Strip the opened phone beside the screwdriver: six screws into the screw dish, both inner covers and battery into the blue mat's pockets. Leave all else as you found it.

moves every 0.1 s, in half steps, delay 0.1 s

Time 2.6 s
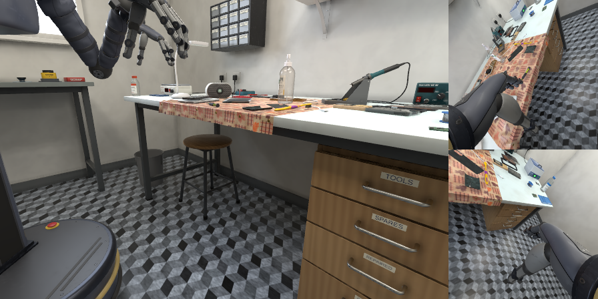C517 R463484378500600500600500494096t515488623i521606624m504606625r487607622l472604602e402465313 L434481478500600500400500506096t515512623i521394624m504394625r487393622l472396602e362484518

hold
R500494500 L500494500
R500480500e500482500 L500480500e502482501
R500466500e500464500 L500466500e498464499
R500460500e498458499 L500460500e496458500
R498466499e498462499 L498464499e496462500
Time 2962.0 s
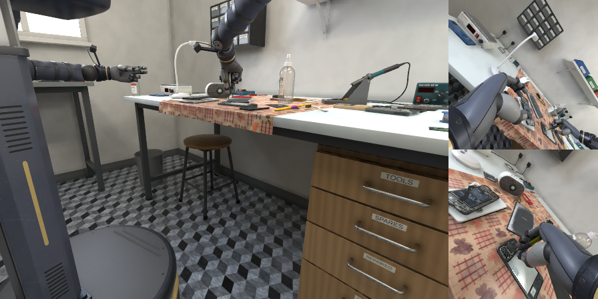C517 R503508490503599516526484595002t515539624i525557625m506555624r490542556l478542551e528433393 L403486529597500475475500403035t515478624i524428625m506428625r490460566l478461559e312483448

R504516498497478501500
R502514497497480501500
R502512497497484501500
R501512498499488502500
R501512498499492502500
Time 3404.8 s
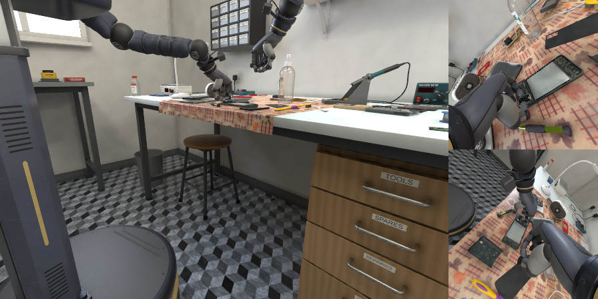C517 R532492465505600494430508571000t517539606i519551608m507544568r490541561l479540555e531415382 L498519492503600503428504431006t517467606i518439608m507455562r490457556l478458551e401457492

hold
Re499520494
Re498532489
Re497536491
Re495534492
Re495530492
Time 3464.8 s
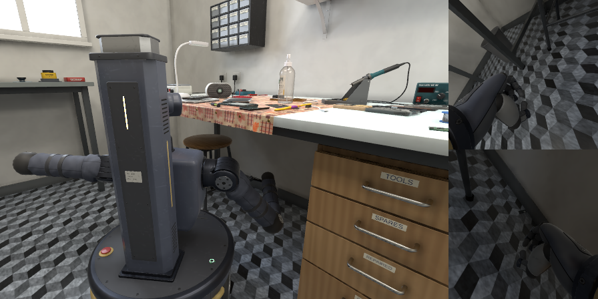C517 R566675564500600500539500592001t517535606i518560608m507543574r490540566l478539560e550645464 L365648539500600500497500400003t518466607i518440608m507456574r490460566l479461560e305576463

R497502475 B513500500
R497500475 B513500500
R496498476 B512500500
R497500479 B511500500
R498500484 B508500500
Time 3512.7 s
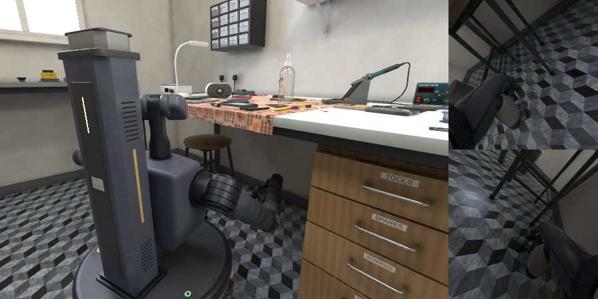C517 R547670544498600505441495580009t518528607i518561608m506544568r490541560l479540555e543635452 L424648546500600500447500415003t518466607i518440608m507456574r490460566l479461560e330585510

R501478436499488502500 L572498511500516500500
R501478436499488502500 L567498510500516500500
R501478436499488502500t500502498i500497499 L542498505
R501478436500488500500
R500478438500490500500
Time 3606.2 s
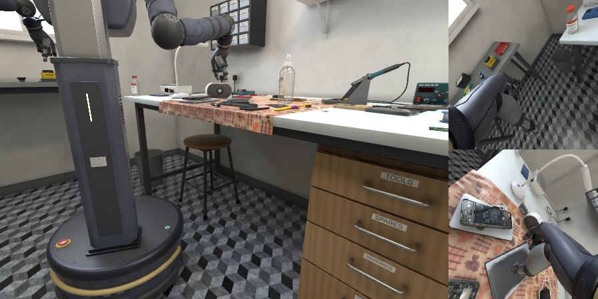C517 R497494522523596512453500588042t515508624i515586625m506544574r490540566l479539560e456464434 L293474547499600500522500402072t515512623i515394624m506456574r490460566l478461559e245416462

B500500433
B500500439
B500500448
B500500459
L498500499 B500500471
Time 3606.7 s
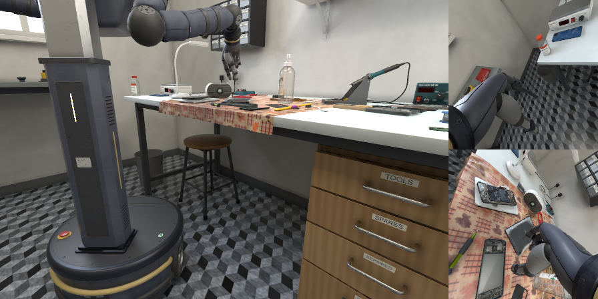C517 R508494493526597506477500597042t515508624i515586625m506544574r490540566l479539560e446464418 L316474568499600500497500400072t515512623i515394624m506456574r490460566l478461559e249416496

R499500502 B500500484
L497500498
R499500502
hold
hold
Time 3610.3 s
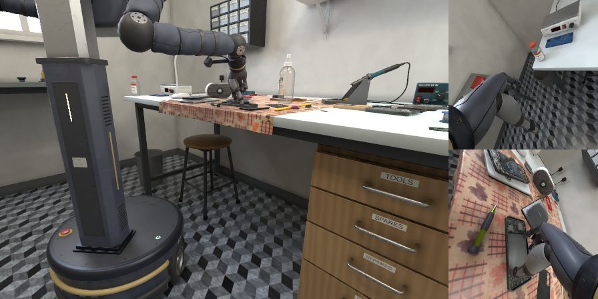C517 R513518484526596504485499599054t514499625i515593626m506544574r490540566l479539560e441468417 L321474571500600500491500400072t515512623i515394624m506456574r490460566l478461559e251416504

Rt504492498
Rt503491498i500511497
Ri500511497
hold
Rt502492499i499512497
hold
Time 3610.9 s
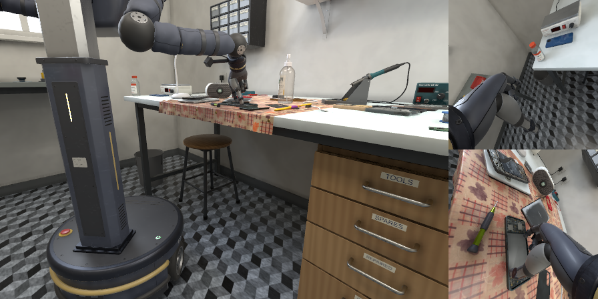C517 R513518484526597504485500599056t516498624i516595625m506544574r490540566l479539560e442468417 L321474571500600500491500400072t515512623i515394624m506456574r490460566l478461559e251416504

hold
R500502500503504502500e497496498
R501502498503512502500t502491498i499512497e493492493
R501502498503518499500t502491498i499512497e490486489
R501502498503524499500i499512497e488482485
R499502497502528501500t503490498i499512497e489482488
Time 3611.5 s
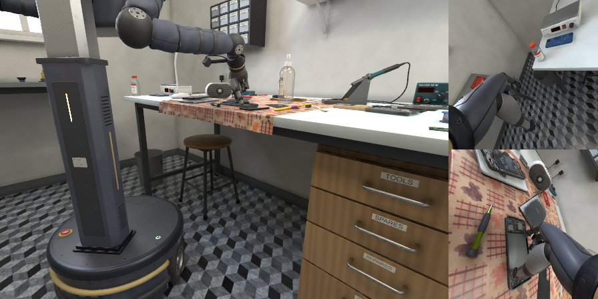C517 R514518484526597502495499600056t514499624i515596625m506544574r490540566l479539560e441466416 L321474571499600500491500400072t515512623i515394624m506456574r490460566l478461559e251416504

R500502496502528501500t504489498e489484488
R502504497502526501500e489488491
R501504498502526501500t504488498e490490494
R501502498503528499500t505488498e486492496
R501502498503528499500e485496497
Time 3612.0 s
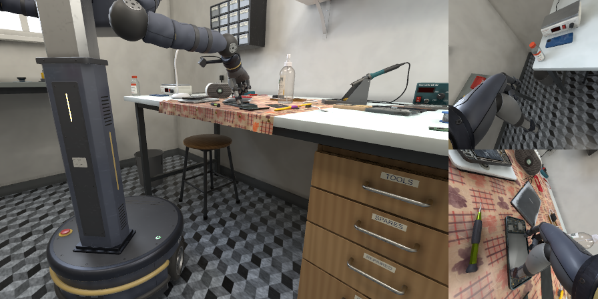C517 R514518483525597495520499598056t513499624i515596626m506544574r490540566l479539560e439462413 L321474571500600500491500400072t515512623i515394624m506456574r490460566l478461559e251415504

R501502498502526501500e486502503
R502504497502526501500t506488498e485504505
R501504498503522499500e487504506
R500504500501516498500t506488497i499513496e490504505
Rt505492498i500507498
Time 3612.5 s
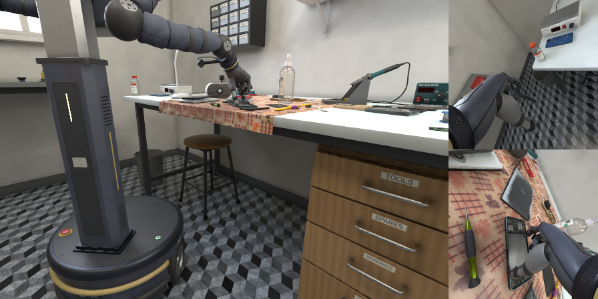C517 R515518482524597490541499591056t513498625i515595626m506544574r490540566l479539560e436462413 L321474571500600500491500400072t515512623i515394624m506456574r490460566l478461559e251416504

R500504500502504501500t502503501i500496501m500500499r500500499l500500499
Rt501511501i500489501m500500497r500500497l500500497
Rt502510501i500491501l501500497
Rt501509500i500492500m500500497r500500497
Rt501503500i500499500m500500497r500500497l501501498
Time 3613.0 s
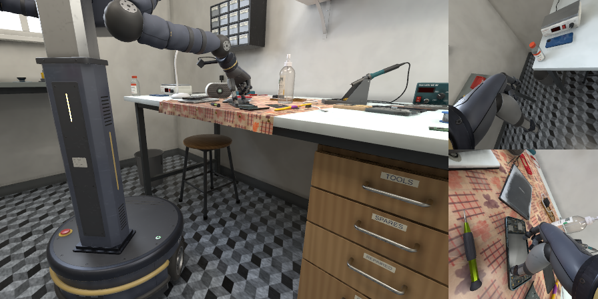C517 R515518482524597489544499590046t514504625i515587626m506544572r490540563l479539557e435462413 L321474571500600500491500400072t515512623i515394624m506456574r490460566l478461559e251415504

R502502501503506499500t501500500i500503500m500500497l500500498
R502502501503514499500t501497500i500505500m500500497r500500497l500500498e487510509
R503502499500522500500t502492499i500510499m500500505r500500503l500500502e488512511
R504502498500528500500t503491499l500500503e486518517
R506502499500532500500t503491499e483522522
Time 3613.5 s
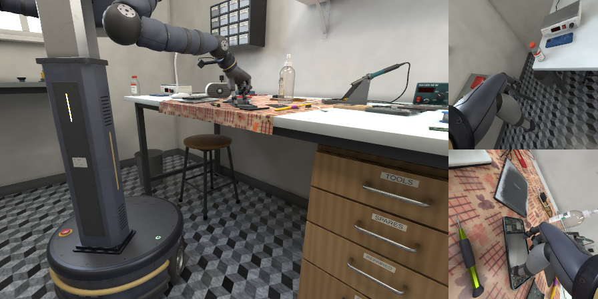C517 R515518481522597487555499584051t513502625i515592626m506543571r490540562l479540556e433464415 L321474571499600500491500400072t515512623i515394624m506456574r490460566l478461559e251416504

R504502500500532500500t503493499i500505499r500500502l500500502e486522522
R504502500500532500500t504494499r500500502l500500502e490522522
R506502499500532500500i500506499e493522522
R507502500500532500500t504494499e496522524
R509502501500532500500i499507498e502522523
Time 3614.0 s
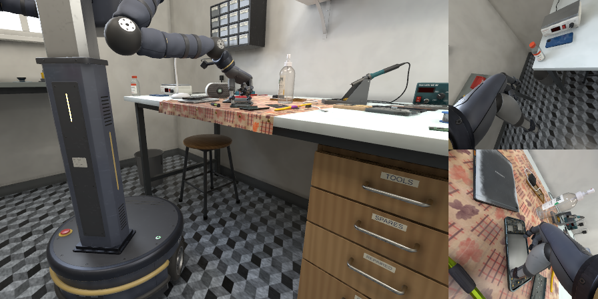C517 R516518481517597481577499563056t514498624i515593626m506544574r490540566l479540559e431470421 L321474571500600500491500400072t515512623i515394624m506456574r490460566l478461559e251416504

R509502504500532500500t504494499e508522522
R510502506500532500500i499508498e512524522
R512502508501532498500i499509498e518524524
R513500509501532498500t504494499e523522524
R511502512500526500500i500510498e524520522
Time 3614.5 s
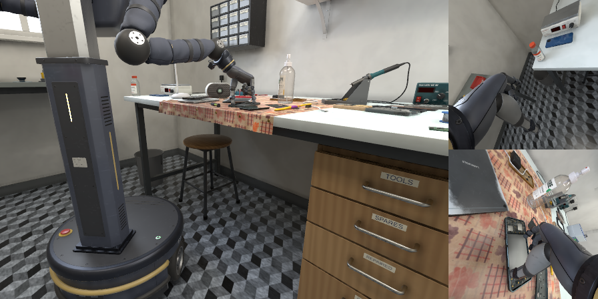C517 R519518482511597477593499537056t514498624i515593626m506544574r490540566l479540560e434476426 L321474571500600500491500400072t515512623i515394624m506456574r490460566l478461559e251416504

R511502512498518499500t504494499e521516519
Ri500510498e511508509
Ri500511497
hold
hold
R505502508501504503500i499511497e512504503
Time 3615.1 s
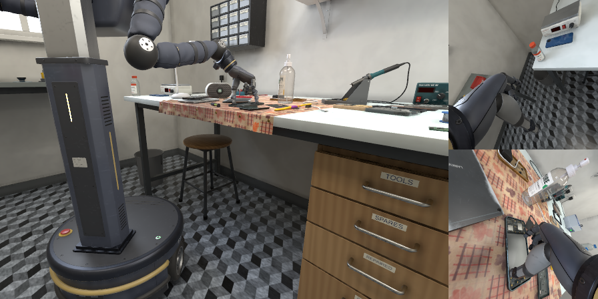C517 R520518484508597475596499527056t516498624i515595625m506544574r490540566l479540560e438479430 L321474571500600500491500400072t515512623i515394624m506456574r490460566l478461559e251415504

R509502513500506504500e527506506
R511504516499508502500t502493499i499511498e532508509
R514504519500508500500e531508511
R515504521500506500500e533508512
R516504522500506500500i501510497e533506512
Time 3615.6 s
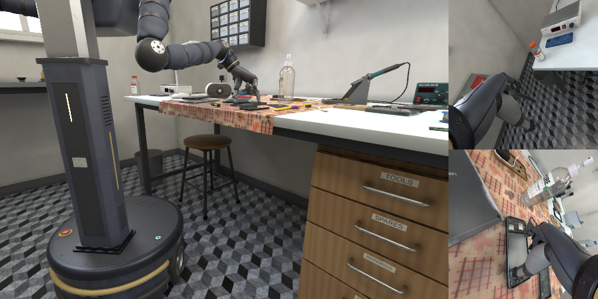C517 R523518487505597475598501520056t515499625i514596626m506544574r490540566l479540560e445480432 L321474571500600500491500400072t515512623i515394624m506456574r490460566l478461559e251415504

R518504521t503492498e534504510
R519504519500504500500e535502508
R519504519t502492498e535500508
R519502519i501510498e533498507
R519504519t502492499e527502510
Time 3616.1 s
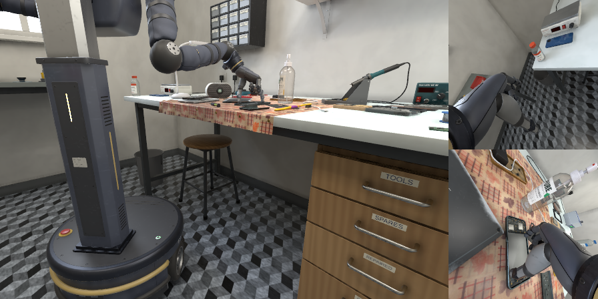C517 R527518493504597474599501517057t516498624i515596625m506544574r490540566l479540560e455481435 L321474571500600500491500400072t515512623i515394624m506456574r490460566l478461559e251415504

R515504514i501510498
R507502507i501505498
Rt501498500i501502499
Rt501500500i501500500
R500500500t500501500i500498500
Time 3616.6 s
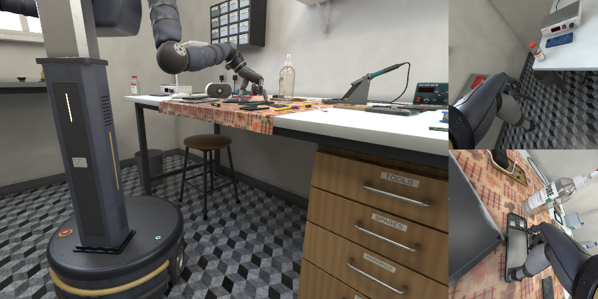C517 R530518495504597474599501517068t516491624i516604624m506544574r490540566l479540560e459482437 L321474571500600500491500400072t515512623i515394624m506456574r490460566l478461559e251416504

R503500502500502500500t500503500i500497501e511496498
R505500503500504500500t499504500i499495501e516496498
R506500502500506500500t499504500i499495501e511498502
R505500503t499504501
R505502503500504500500t500504501
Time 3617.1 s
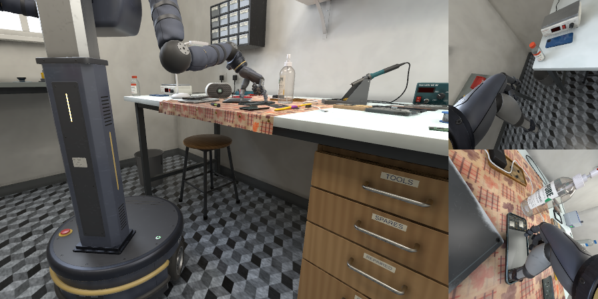C517 R531518496503597474599501514061t515495623i515598625m506544574r490540566l479540560e462481437 L321474571500600500491500400072t515512623i515394624m506456574r490460566l478461559e251415504

R503502502500506500500
R506502502t501504501
R506502502499504497500
hold
Rt502504501
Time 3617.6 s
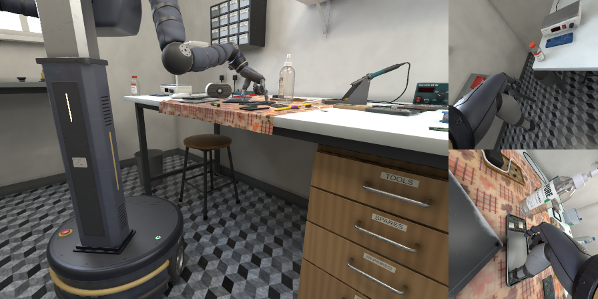C517 R532518497502597474600501510059t514496624i515596625m506544574r490540566l479540560e463482439 L321474571500600500491500400072t515512623i515394624m506456574r490460566l478461559e251415504

hold
R500504500501500498500t503505501i500500501
R500504500500500496500e502494489
Re507492485
Rt504505501
hold
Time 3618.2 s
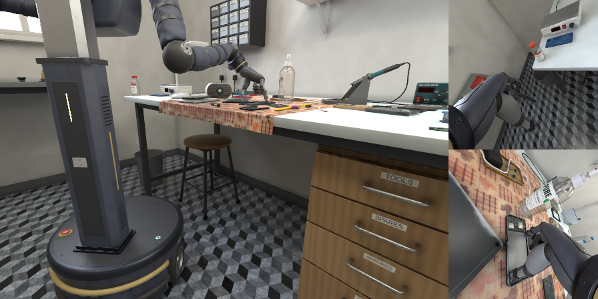C517 R532518497503597474600499510059t513496624i515597626m506544574r490540566l479540560e464481438 L321474571500600500491500400072t515512623i515394624m506456574r490460566l478461559e251415504

hold
R500500500t505506501
R502494501
R504494500501504498500i500500499
R506498502501508498500t501500500
R505500503t498497499
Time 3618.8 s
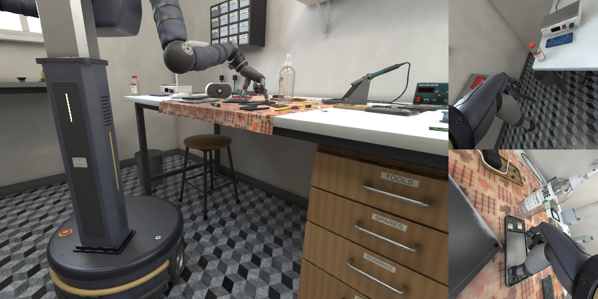C517 R532517497503597474600499509054t518502625i515596626m506544574r490540566l479540560e464481438 L321474571499600500491500400072t515512623i515394624m506456574r490460566l478461559e251416504

R506500506t497496499
hold
hold
R501504498
R501508498
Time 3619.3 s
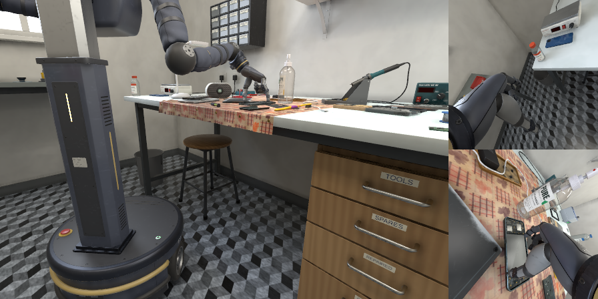C517 R533517498503597475600499506057t515498624i515597625m506544574r490540566l479540560e465482440 L321474571499600500491500400072t515512623i515394624m506456574r490460566l478461559e251416504

R498508499
R498506499
R500506500
Rt500499500i501499501
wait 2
R501500498
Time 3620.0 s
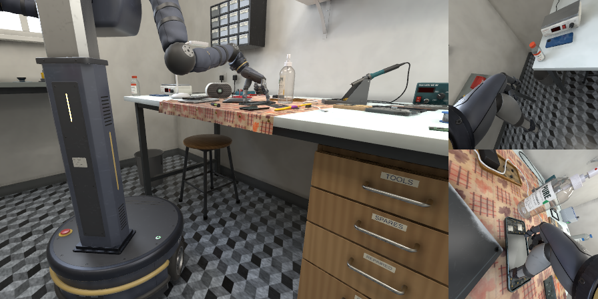C517 R533518498504597475600498506057t515498624i514596626m506544574r490540566l479540560e465482440 L321474571500600500491500400072t515512623i515394624m506456574r490460566l478461559e251416504

R501494498
R501494498
hold
R500498500
Rt500505500i499497499
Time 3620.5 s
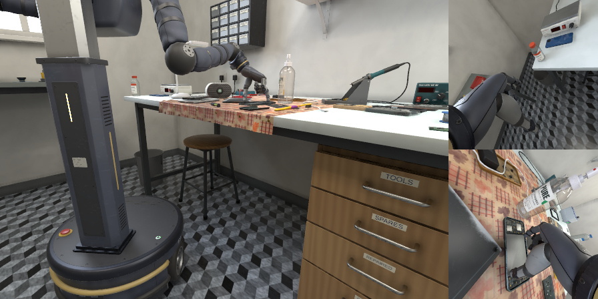C517 R533517497503597474600499506058t515497624i515596626m506544574r490540566l479540560e465482440 L321474571499600500491500400072t515512623i515394624m506456574r490460566l478461559e251416504

Rt500506500
Ri500496500
hold
Rt500505501i500493501m500500499
Rt500502500i500497500m500499500
Rt500504500i500498500
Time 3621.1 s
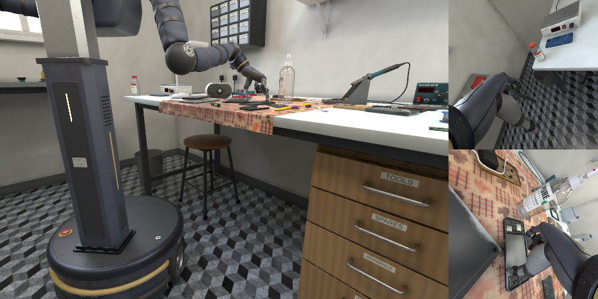C517 R533517497503597475600499506048t515504624i515590626m506544574r490540566l479540560e465482440 L321474571500600500491500400072t515512623i515394624m506456574r490460566l478461559e251416504

Rt500509500i500494500m500500498r500501498l500500498
Rt500501500i500498500m500501500r499500500l500499500
Rt500497500i500501500r500500501
Rm500500502
hold
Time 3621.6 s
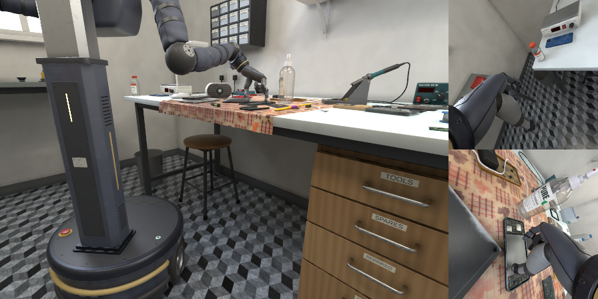C517 R533517497503597475600499506043t515507625i515587626m506544574r490540566l478539559e465482440 L321474571500600500491500400072t515512623i515394624m506456574r490460566l478461559e251416504

hold
R500504500
R500508500
R500508500
R500506500
hold
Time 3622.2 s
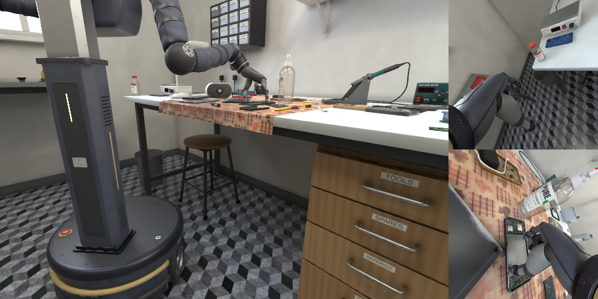C517 R533518498503597475600499506045t514505625i515588626m506544575r490540566l478539559e465482440 L321474571500600500491500400072t515512623i515394624m506456574r490460566l478461559e251416504

hold
R500504500500496500500t501495500i500505500
R499504502500492500500t501494500
R499504502498490499500t502493500
R501504503500488500500
R502502504500488500500i501503499
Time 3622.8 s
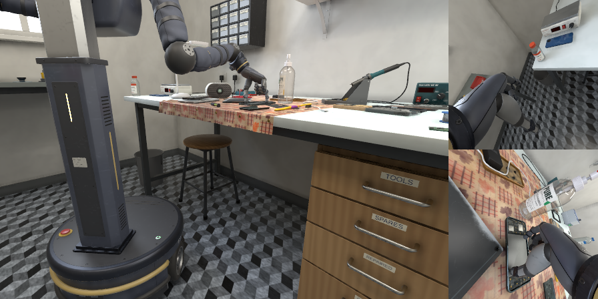C517 R533518498504597474599499511051t514501625i515591626m506544575r490540566l478539559e465481439 L321474571500600500491500400072t515512623i515394624m506456574r490460566l478461559e251416504

R502502504501488498500t501504500i501499500m500500499r500500499
R500502504501488498500t500511501i501493501m500500497r500500497l501501498
R501504503500490500500t500517501i501488501
Rt500512500i500492500m500500497r500500497l501501497
Rt501505500i500499500m500500497r500500497
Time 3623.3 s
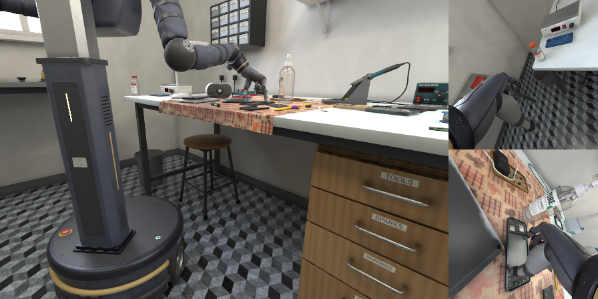C517 R534518499507597475598499521045t514505625i515585627m506544572r490540564l479539558e466480436 L321474571500600500491500400072t515512623i515394624m506456574r490460566l478461559e251416504

Rt501499500i500504500m500500497l500500498
R500504500t501497500i500506500m500500497r500500497l500500498
Rt501495500i500506499r499501498l500501498
R500496500i500505499r499501500l500501500
R498490499500496500500t502491499i500506499m500500506r500499504l500499503
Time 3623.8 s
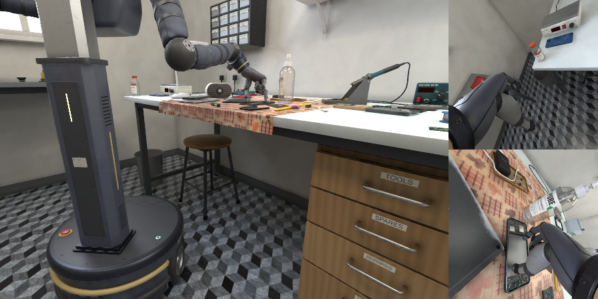C517 R534518499507597475598499522042t514508625i515587626m506544568r490540560l479540555e466480436 L321474571500600500491500400072t515512623i515394624m506456574r490460566l478461559e251416504

R498490499498484496500r500499504l500499503e508482477
R498496499494472494500t500497500r500499503
R496500500494466494500m500500502r500500502l500500502
R496500500494464494500r500500502
R497500501493464493500
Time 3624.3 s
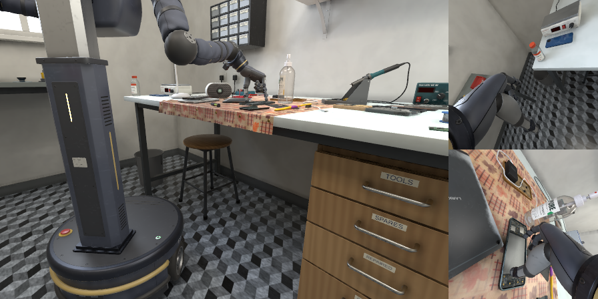C517 R533516499514595474592497539053t515500624i515593625m506544574r490540564l478539558e467475430 L321474571499600500491500400072t515512623i515394624m506456574r490460566l478461559e251416504

R497500501492464495500l501500501
R496500500493464496500
R497500498494464494500
R497500498494466494500
R497500498493466496500e507464474
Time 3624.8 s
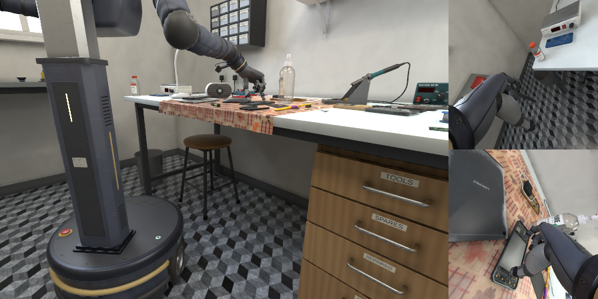C517 R533516499529592475573496569052t515501625i515593625m506543574r490540566l479539559e470465420 L321474571499600500491500400072t515512623i515394624m506456574r490460566l478461559e251416504

R496502500493464496500e494478480
R497502498494464494500e484488485
R498500496494466494500e484490485
R498500496494466494500e490488486
R497502498493464496500e497484486
